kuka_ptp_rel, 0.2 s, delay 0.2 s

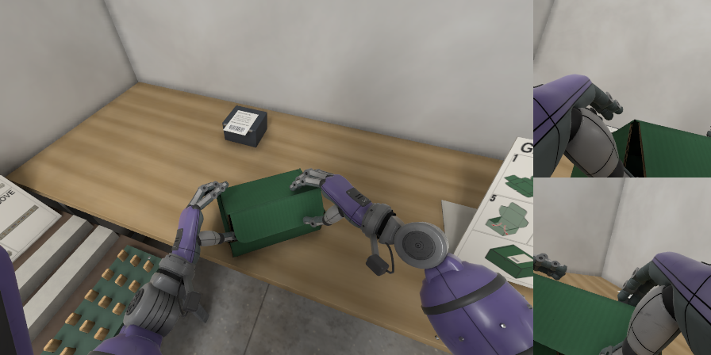R joints 34 32 -34 108 76 -30 -22, 453 16 138, 15 67 -72, 64 49 59, 60, tips 15 9 124, 21 84 126, 4 84 125, -13 85 122. L joints -10 2 5 116 142 -15 -91, 408 164 123, 78 -53 -34, -61 -52 -59, 95, tips 15 8 124, 21 -102 126, 4 -102 125, -13 -102 122. Torso joints 466. Base. Camera 145 19 570, 63 16 -76, 24 -97 0

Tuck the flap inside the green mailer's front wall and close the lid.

R: PTP_REL {A1 0.00, A2 0.01, A3 0.01, A4 -0.02, A5 0.05, A6 0.00, A7 -0.04}
L: PTP_REL {A1 -1.51, A2 0.21, A3 0.88, A4 0.99, A5 0.14, A6 -0.73, A7 0.55}
L: GRIP(95.9)
